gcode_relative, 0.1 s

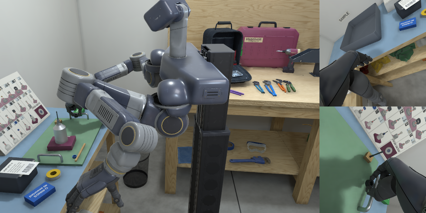R 529 -395 55, -3 -28 -96, 100 -9 0, 8, tips 15 31 124, 15 62 126, 7 44 69, -10 40 61, -21 39 56. L 296 406 183, 0 0 -100, -100 0 0, 96, tips 15 12 123, 21 -106 124, 4 -106 125, -13 -107 122, -28 -104 102. Base. Camera 180 924 699, -8 -90 -42, -100 9 1

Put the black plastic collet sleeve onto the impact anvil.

T1 G91 G1 X-0.2 Y1.4 Z8.8 A0.0 B0.0 C0.0 S0.0
T1 M100 (middle) 0.0 0.0 -1.0
T1 M100 (little) -0.8 1.1 -1.8
